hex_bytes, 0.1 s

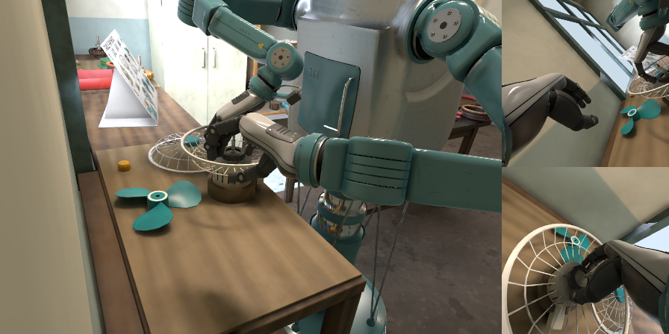R -21 323 701, 0 100 0, -98 0 -17, 58, tips 14 10 124, 21 82 125, 4 83 125. L -21 234 458, -59 72 38, 61 70 -39, 28, tips 15 -25 125, 21 -68 125, 4 -69 125. Base. Camera 440, 3 46 89, 100 -6 0

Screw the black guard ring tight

8007FC80780982057359D800800800800800800800800800800800800800800800B43800800800800800800800800800800800800
